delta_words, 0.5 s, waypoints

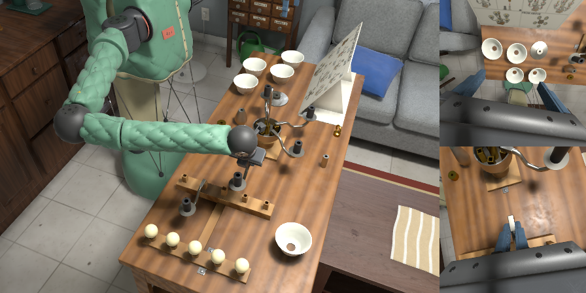R 112 958 863, 19 89 42, 91 0 -41, 11. L 304 747 1534, 0 100 0, -52 0 -85, 110. Camera 1101, 1 72 70, 100 -1 0

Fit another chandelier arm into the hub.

R right 35 up 22 away 152 tipnear 1 cw 8 tipleft 1 close 11 L right 0 tipaway 0
